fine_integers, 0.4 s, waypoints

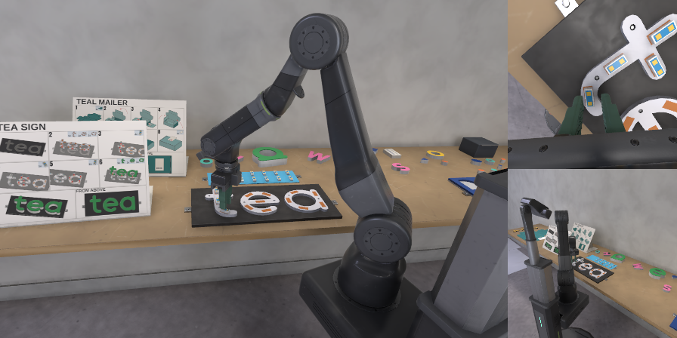R 452 234 54, 0 -1 -100, 69 -73 0, 24. Base. Camera -325 547 586, 80 -42 -44, -43 -90 6
45192,23392,5353,29131,11625,-41,2363,0,0,0

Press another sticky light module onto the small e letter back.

52964,17729,6111,30846,5731,-81,2744,-1,-11,0
